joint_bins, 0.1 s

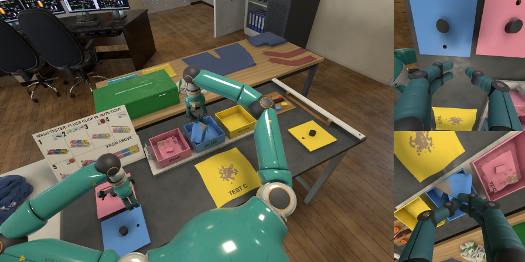R joints 140 60 -81 73 110 -106 -17, 578 -181 215, 0 -1 -100, 46 89 -1, 0, tips 0 -4 142, 12 5 144, -12 6 145. L joints 139 88 -81 132 -61 91 75, 368 204 131, -1 0 -100, 100 1 -1, 22, tips 0 20 145, 12 -19 146, -12 -19 147. Torso joints 337. Base. Camera -85 67 850, 66 -24 -71, -42 -90 -9

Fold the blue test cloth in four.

128 129 129 137 132 130 148 0 128 128 128 128 128 128 128 128 128 128 128 128 128 128 128 128 45 128 128 128 128 128 128 128 128 128 128 128 128 128
